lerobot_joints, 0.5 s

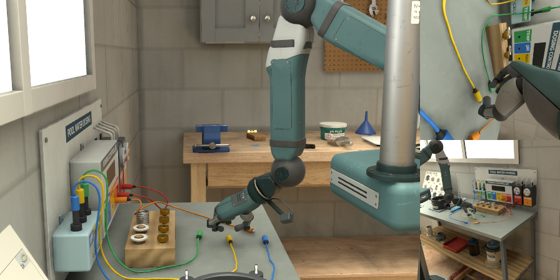R joints -47 51 131 -53 -52, 394 337 35, 61 -4 -79, 7 100 0, 13, tips 17 27 107, 17 67 108, 6 43 74. Torso joints 757. Base. Camera -766 607 463, 97 -19 -17, -19 -98 0
{"j1.pos": -47.4, "j2.pos": 51.1, "j3.pos": 130.7, "j4.pos": -52.5, "j5.pos": -51.8, "grip.pos": 14, "thumb_x.pos": 17.2, "thumb_y.pos": 27.2, "thumb_z.pos": 106.8, "index_x.pos": 17.2, "index_y.pos": 67.3, "index_z.pos": 107.7, "middle_x.pos": 6.1, "middle_y.pos": 43.4, "middle_z.pos": 73.9, "t1.pos": 757.5, "forward.pos": 0.0, "left.pos": 0.0, "turn_left.pos": 0.0}

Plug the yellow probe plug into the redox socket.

{"j1.pos": -46.4, "j2.pos": 57.6, "j3.pos": 126.8, "j4.pos": -56.3, "j5.pos": -54.2, "grip.pos": 14, "thumb_x.pos": 17.1, "thumb_y.pos": 27.2, "thumb_z.pos": 106.9, "index_x.pos": 17.2, "index_y.pos": 67.4, "index_z.pos": 107.8, "middle_x.pos": 6.1, "middle_y.pos": 43.6, "middle_z.pos": 73.7, "t1.pos": 757.6, "forward.pos": 0.0, "left.pos": 0.0, "turn_left.pos": 0.0}
